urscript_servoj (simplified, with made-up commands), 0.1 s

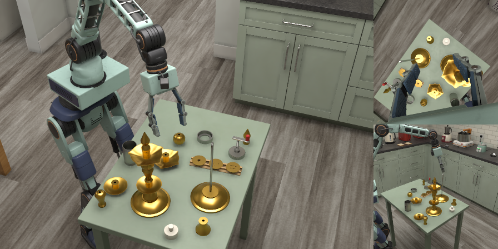R joints 4 24 -11 78 4 62 1, 626 -127 1201, 30 -7 -95, -28 -96 -1, 84. Torso joints 408. Base. Camera 1396 -890 2132, -51 56 -65, 74 67 -1
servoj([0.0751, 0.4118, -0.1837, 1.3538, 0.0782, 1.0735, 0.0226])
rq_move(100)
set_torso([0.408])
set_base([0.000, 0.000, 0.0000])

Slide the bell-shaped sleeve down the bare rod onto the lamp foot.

servoj([0.0309, 0.4833, -0.1951, 1.3547, 0.0587, 0.9304, 0.1211])
rq_move(115)
